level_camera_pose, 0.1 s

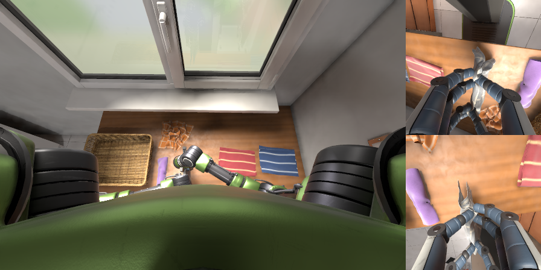R -92 886 143, 11 99 -5, 99 -11 0, 0, tips 0 -8 144, 12 8 145, -12 5 147. L -93 885 48, 27 96 6, -96 27 0, 0, tips 0 12 145, 12 -7 146, -12 -2 147. Base. Head 0 69. Camera 1054, 0 93 36, 100 0 0
R477722286511599495599489500000t500500500i500500500m500500500 L477721262527596506404527500000t500500500i500500500m500500500 B500500500 E500500

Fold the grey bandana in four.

R477721286t500518490i500488494m500482491 L476721262t500478489i500515493m500518491
